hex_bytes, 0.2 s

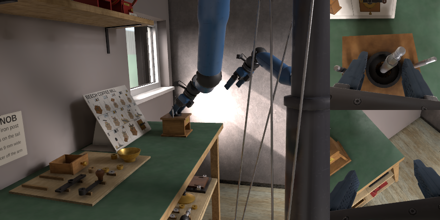R 360 178 1593, -47 71 53, 74 0 67, 94. L 40 299 1551, -56 74 38, 55 -1 83, 58. Base. Camera 1219, -1 18 98, 100 6 0

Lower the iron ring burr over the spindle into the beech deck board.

80080080080080080000080080080080A80580A7C8800800800
